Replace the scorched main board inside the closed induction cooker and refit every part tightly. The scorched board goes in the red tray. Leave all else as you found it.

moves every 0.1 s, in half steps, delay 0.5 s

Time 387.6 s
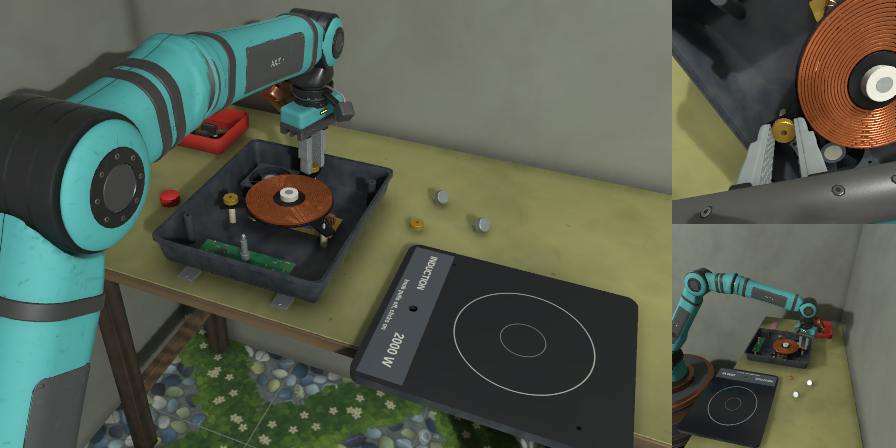C537 R491651492500600500423500436022

R500496496498632499500
R500496496498634499500
R500496496498634499500
R500496496498632499500
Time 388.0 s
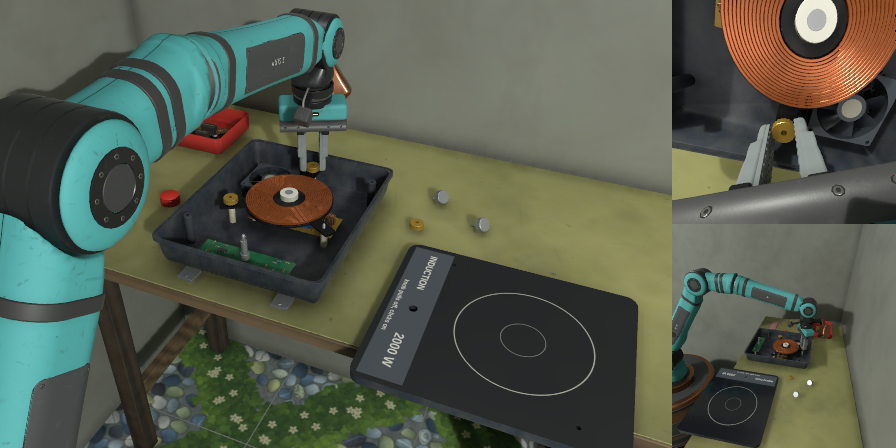C537 R491651492500600501400500501022

R500496496500632500500
R500496496500632500500
R500496496499632502500
R500496496499632502500
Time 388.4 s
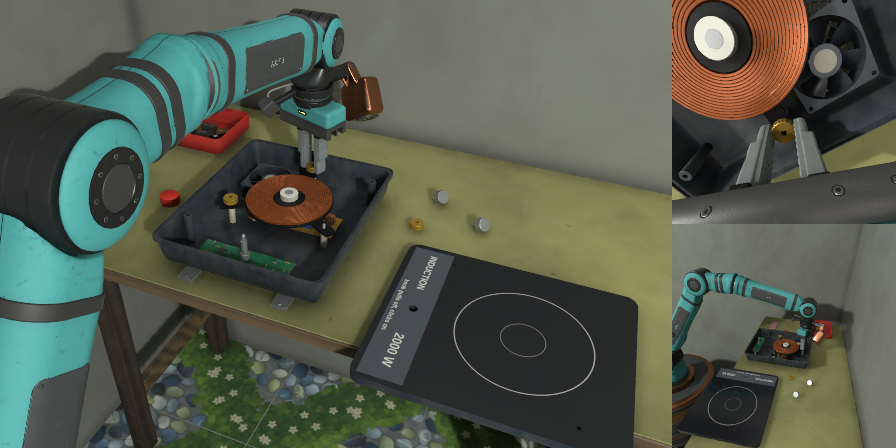C537 R491651492500600500441500580022

R500496496499624502510
R500496496500586500509
hold
hold
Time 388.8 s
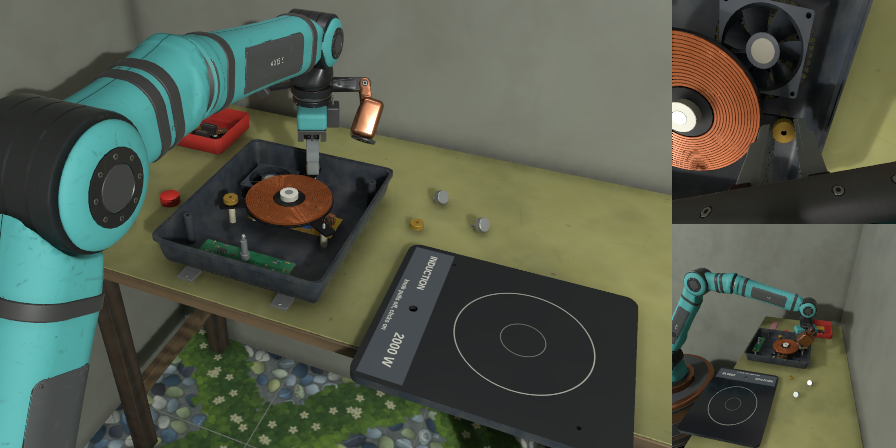C537 R491651492500600500518500598022

R501498498500494500500
R501498498500454500500
R499496497500412500500
R499496497500380500500
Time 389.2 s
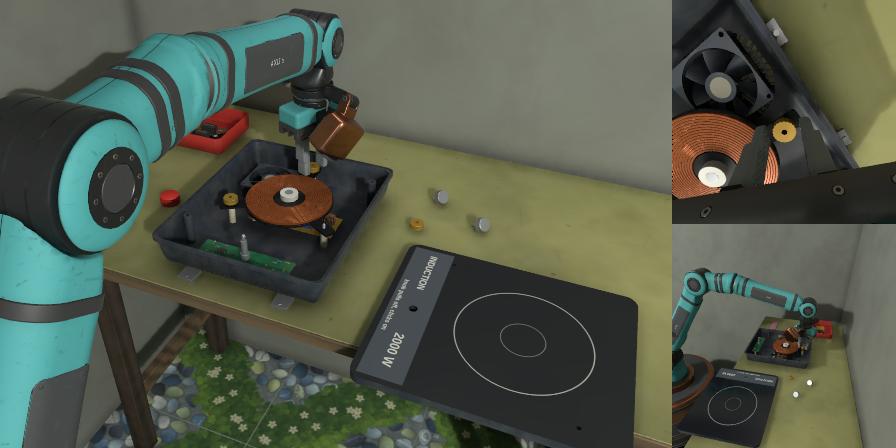C537 R491651492500600500575500566031

R499496497500370500500
R501498498500368500500
R501498498500368500500
R501496498500370500500
